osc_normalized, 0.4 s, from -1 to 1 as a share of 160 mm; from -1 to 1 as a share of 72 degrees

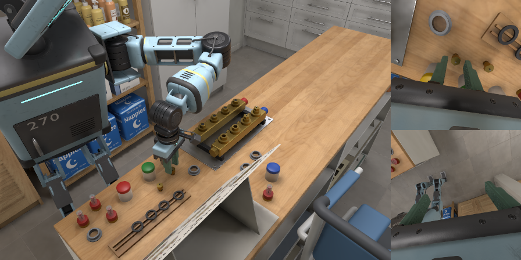R 307 -394 345, 0 0 -100, 0 -100 0, 110. L 394 223 42, -1 0 -100, 44 -90 0, 32. Base. Camera 989 -93 763, -62 43 -65, 59 80 -3

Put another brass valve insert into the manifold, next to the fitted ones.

[0.000, 0.000, 0.000, 0.000, 0.000, 0.000, -1.00, 0.003, 0.004, -0.066, 0.000, 0.000, 0.000, 0.42, 0.000, 0.000, 0.000]
